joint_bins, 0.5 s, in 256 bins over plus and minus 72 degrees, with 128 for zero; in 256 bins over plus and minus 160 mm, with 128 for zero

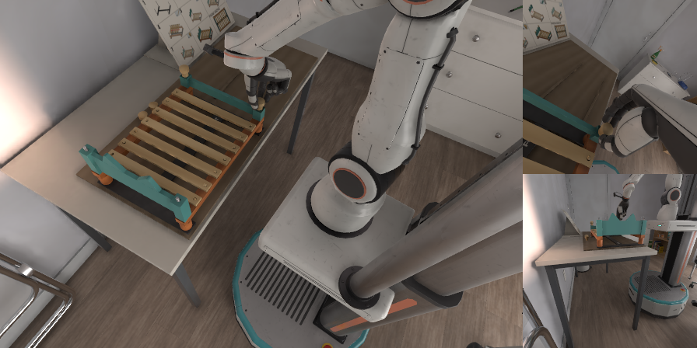R joints 11 3 136 -67 55 103, 432 -198 939, -1 1 -100, 2 -100 -1, 27, tips 21 41 177, 34 89 178, 9 89 179, -14 57 93, -30 55 84. Torso joints 541. Base. Camera 81 421 1617, 24 -48 -84, -83 -55 8

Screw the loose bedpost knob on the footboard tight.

127 133 122 132 139 132 16 129 138 125 127 122 127 128 123 126 128 128 125 128 128 125 128 128 128 128
